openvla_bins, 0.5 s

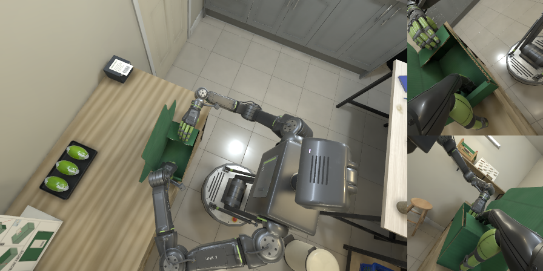R -78 -7 1014, -28 79 55, -24 49 -84, 96, tips 15 -13 123, 21 106 124, 4 106 125, -13 107 121, -28 104 102. L -174 214 976, -21 56 80, -34 72 -60, 73, tips 15 -1 125, 21 -86 127, 4 -91 125, -12 -93 122, -28 -92 108. Base. Camera 1885, 9 -32 -94

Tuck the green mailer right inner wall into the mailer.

127 127 128 129 126 126 255 128 128 128 128 128 128 128 128 128 128 128 128 128 128 128 128 128 128 128 128 128 219 128 128 128 128 124 127 128 127 128 128 128 128 128 128 128 128 128 128
